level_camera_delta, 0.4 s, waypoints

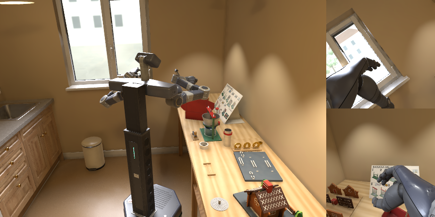R 247 593 2142, 28 63 72, 93 -36 -5, 41, tips 15 19 124, 24 75 126, 6 75 125, -10 40 66, -22 39 59. L -268 541 2299, 17 64 75, -15 77 -63, 96, tips 15 12 123, 21 -106 124, 4 -106 125, -13 -107 122, -28 -104 102. Base. Camera 942, -1 37 93, 100 4 0

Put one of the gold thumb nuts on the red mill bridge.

R591505386492521494501t500500500r500500500l500500500 L500501500 B500500500
